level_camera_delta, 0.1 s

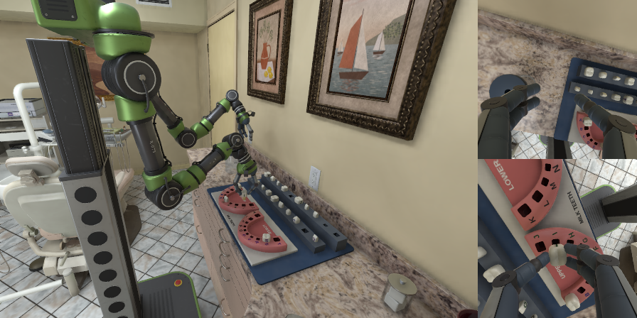R 32 515 887, -7 99 -8, -100 -8 -1, 19, tips 0 -18 144, 12 18 146, -12 17 146. L 55 367 1259, 24 97 10, 50 -4 -87, 52, tips 0 35 145, 12 -34 147, -12 -34 147. Base. Camera 634, 0 37 93, 100 -1 0

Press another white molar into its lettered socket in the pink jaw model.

R500525501499500501485t500522490i500478490m500478490 L500500500500500500501t500501500i500500499m500500499 B500500500
